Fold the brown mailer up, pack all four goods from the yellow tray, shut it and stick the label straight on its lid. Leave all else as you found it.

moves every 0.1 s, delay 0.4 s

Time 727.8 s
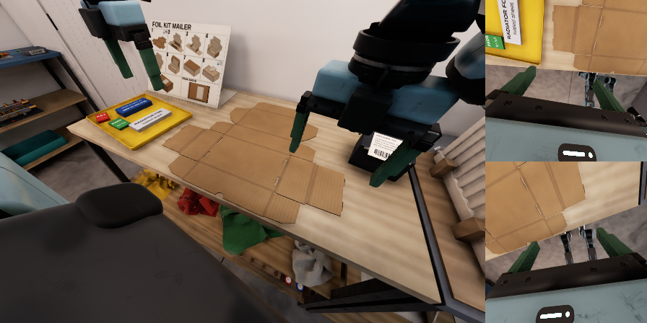C547 R535547293500600500581500442110e589526248 L445537346500600500582500443110e385503302 E535547

hold
R500498500 L500498500
R500493500e499495500 L500493500e500492498
R500486500e498488499 L500487499e500484497
R499481499e498481498 L500481499e500478496
R499476499e497478497 L499476500e501475495
R500475500501500500500e497477498 L500474500501500500500e501474495
R500476500e497477497 L500476500e501475496
R500478500e497478497 L500478500e501476496
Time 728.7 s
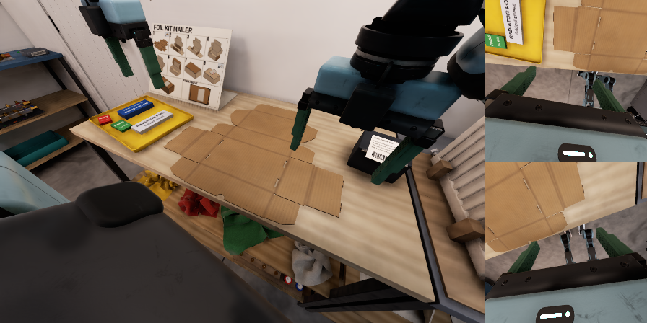C547 R536547294500600500581500442110e589527248 L446536346500600500582500443110e386504302 E535547

R500481500e497481498 L500481500e500479497
R500482500e498482498 L500482500500500499500e499479497
R500480500500500499500e497480497 L500481500e499477497
R500477500e497477497 L500477499e501475497
R500479500e497479496 L500479499e501476497
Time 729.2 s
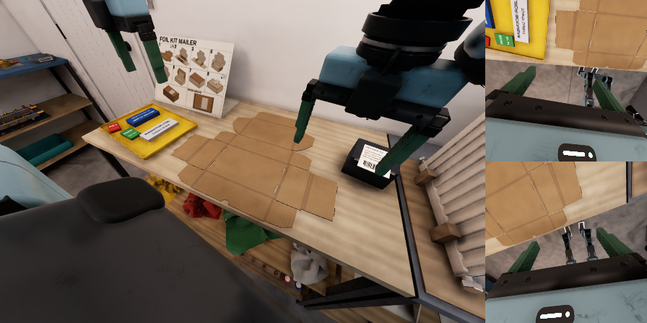C547 R537545296500600501581501442110e589526249 L447534349500600501582500443110e389501302 E535547

R500481499e498481496 L500481500e500477497
R500480500e497480496 L500480500e500476497
R500479500e496479495 L500478500e501474496
R500481500e496481495 L500481500e501474496
R500483500e496483495 L500483500e501475497
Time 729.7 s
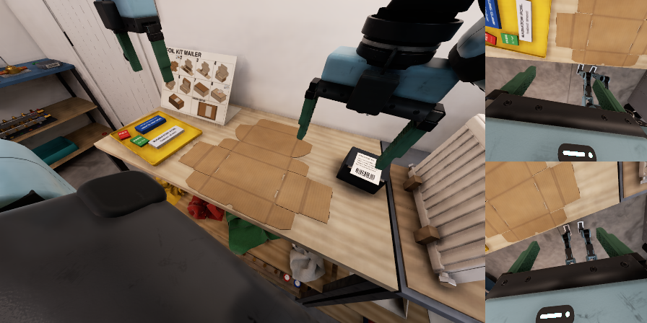C547 R540546300501600501581500442110e590527251 L449535352501600501582500443110e391500304 E535547

R500486501e496484494 L501486501e501476498
R501492501499500501500e497488494 L501492502e501480499
R501499501 L501499502499500501500
R501503501
L500501500
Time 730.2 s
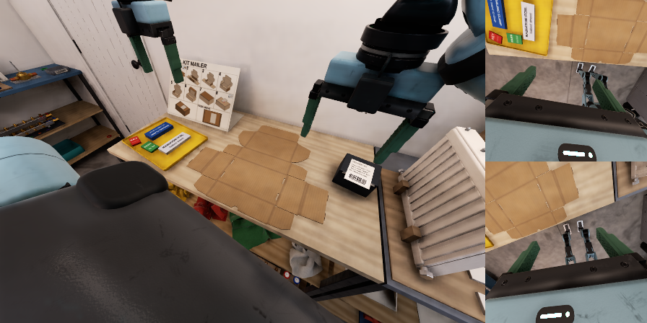C547 R543548305501600501581500442110e592529254 L453538357501600501582500443110e395500308 E535547

hold
hold
hold
B497503502
B492509506
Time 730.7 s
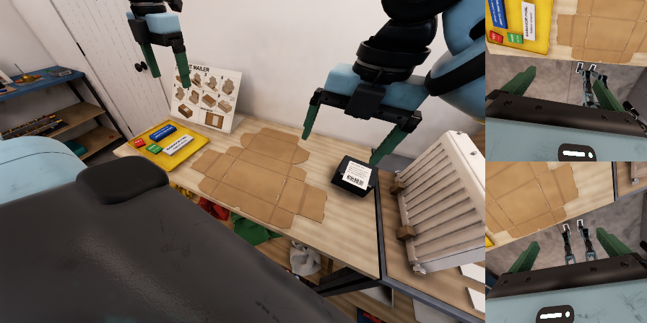C547 R545552307500600500581500442110e593531255 L455541360500600499582500443110e398499310 E535547

B485515510
B478521513
B473526517
B470530519
B468532521
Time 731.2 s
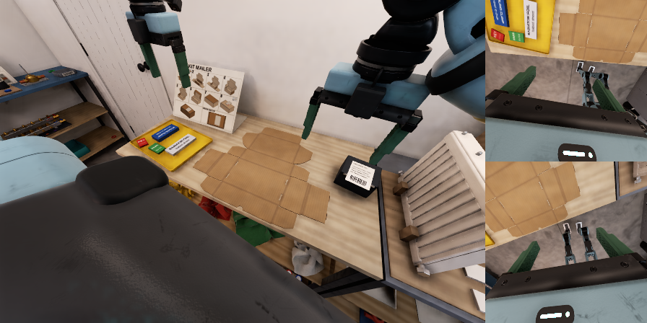C547 R545552307500600500581501442110e593530255 L455541360499600500582500443110e398499310 E535547

B466533522
B466533522
B468532520
B472528518
B476524516
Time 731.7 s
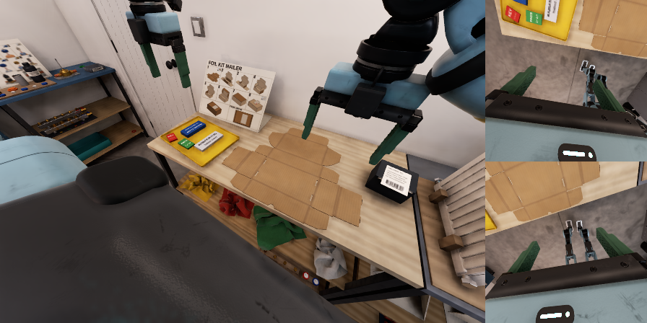C547 R545552307500600500581500442110e595530254 L455541360500600500582500443110e401499311 E535547

B480519513
B486514509
B493507505
hold
hold
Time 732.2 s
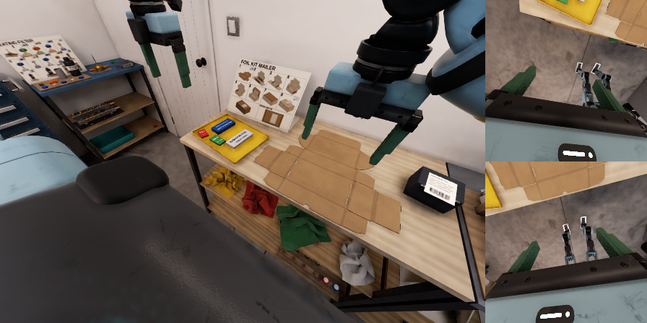C547 R545552307500600500581500442110e595530255 L455541360500600500582500443110e400499311 E535547

hold
hold
hold
hold
hold
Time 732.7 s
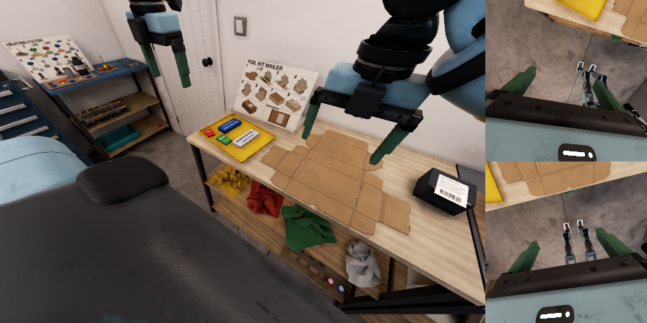C547 R545552307500600500581500442110e592530255 L455541360500600500582500443110e397499310 E535547

hold
E491497
E468487
E436475
E410465
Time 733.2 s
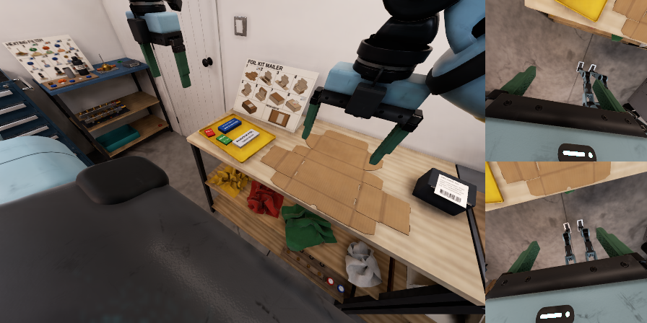C547 R545552307500600500581500442110e593530255 L455541360500600500582500443110e398499310 E535547

E401462
E415467
E445479
hold
hold
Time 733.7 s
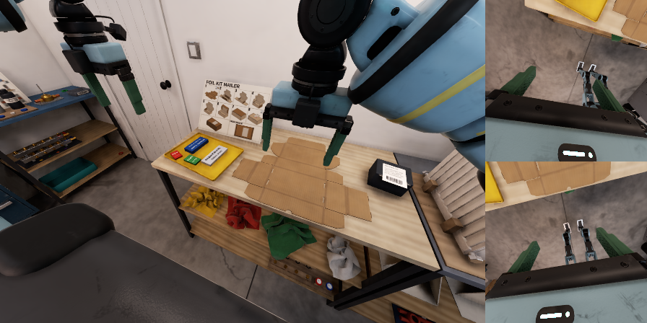C541 R522554315500600500594500466110e582533278 L421543341500600500595500467110e380501277 E519540

hold
hold
hold
hold
hold
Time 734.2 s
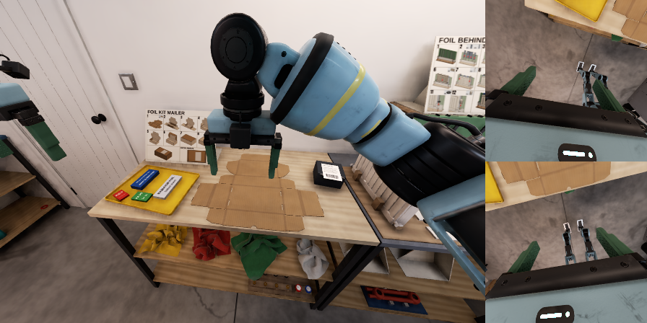C535 R500556317500600500600500491110e567535296 L396545317500600500600500492110e371503245 E505535

hold
L500502498499501501500
L500504496498502502500
L500506494497503502500
L500507492497504503500e497504501
L500509490496505504500e496506501
L499511488495506505500e497505501
L498512488495507505500e497506501
L497512489497507505500e495507499
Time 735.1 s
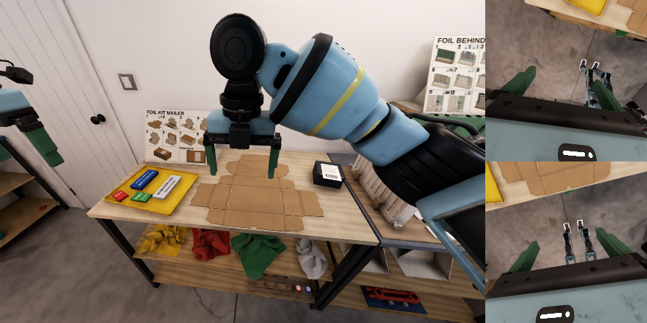C535 R500556317500600500600500491110e567535296 L396548315497600496599502488110e371503245 E505535

L496513496502506503500e492510495
L495511506509504500500e490512490
L495509515514502497500e490513488
L496505520517501495500e490513487
L498502522518501494500e490515487
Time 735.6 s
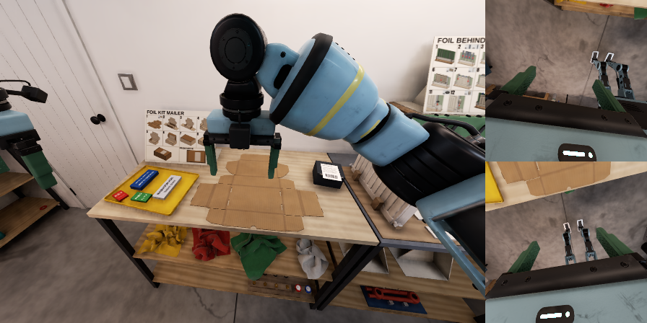C535 R500556317500600500600500491110e567535296 L395554309487599491597510476110e369507245 E505535

L500500524519502494500e490516487
L501499525520503493500e490518488
L503495527522503493500e489521488
L506492528523504493500e490523491
L510489528524505493500e491524493
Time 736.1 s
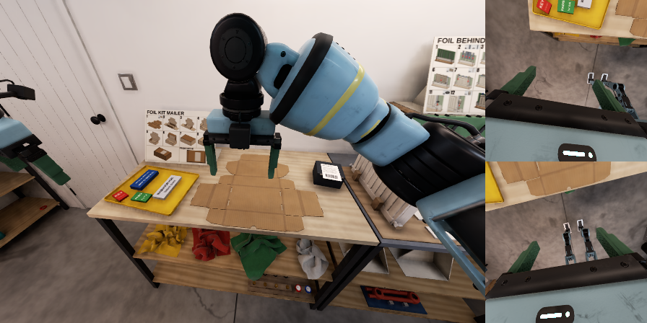C535 R500556317500600500600500491110e567534296 L393557319495598520596510475110e364513239 E505535

L514484528525506493500e492525495
L519479527526508492500e493526498
L524475525527510492500e493528500
L528468522528510492500e495527504
L531463518529511494500e497525507
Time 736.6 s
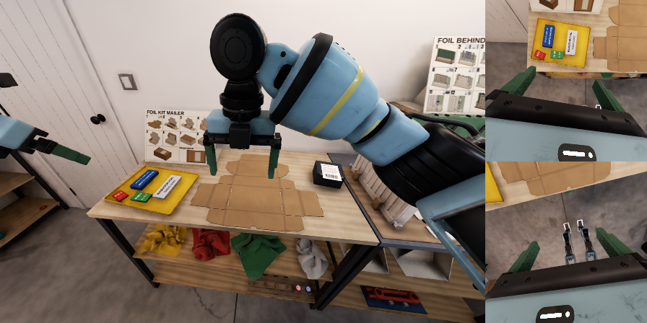C535 R500556317500600500600500491110e567535296 L396553334510580559595509472110e359525234 E505535

L525459515530512500500e498518505
L511453513532511509500e500502500
L499451511534509518500e500492494
L495451507535506525500e501487494
L495452503537504530500e501489495
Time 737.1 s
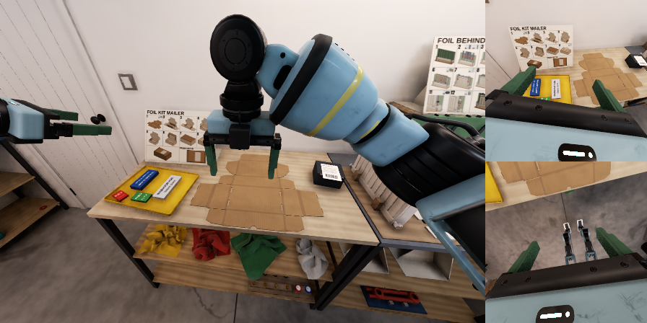C535 R500556317500600500600500491110e567535296 L411536346533539586590516459110e356539235 E505535

L498460500538503532500
L502473497537502532500
L508483494534502531500
L514490492532502530500
L519495490532502530500
